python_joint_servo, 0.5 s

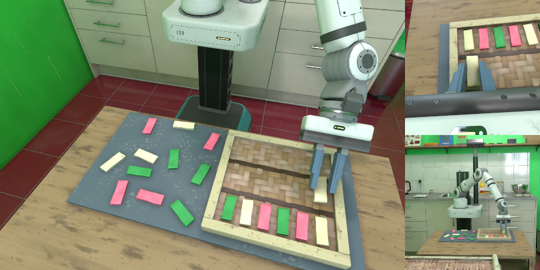R joints -45 55 87 95 -29 -62, 650 435 834, 71 2 -71, 4 -100 0, 22. Torso joints 485. Camera 955 308 1242, -64 -23 -73, -31 95 -2
arm.servo_j([-0.783, 0.953, 1.511, 1.652, -0.507, -1.086])
arm.gripper.move(0.022)
torso.move(0.485)

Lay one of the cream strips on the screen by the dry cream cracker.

arm.servo_j([-0.784, 0.989, 1.493, 1.618, -0.506, -1.048])
arm.gripper.move(0.018)
